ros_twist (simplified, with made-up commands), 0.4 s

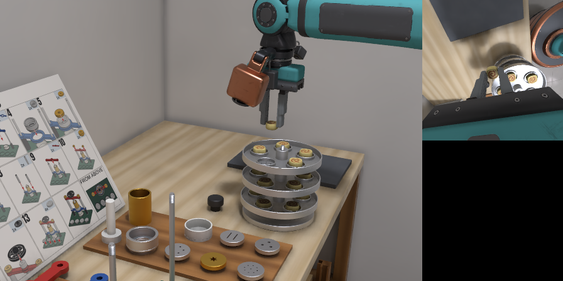R 535 -381 172, 0 0 -100, -90 43 0, 25. Camera 623 743 536, 3 -94 -35, -100 -4 2

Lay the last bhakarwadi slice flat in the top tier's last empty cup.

twist: {linear: {x: 0.027, y: 0.220, z: 0.037}, angular: {x: 0.00, y: 0.00, z: 0.00}}
gripper: {position: 0.025}
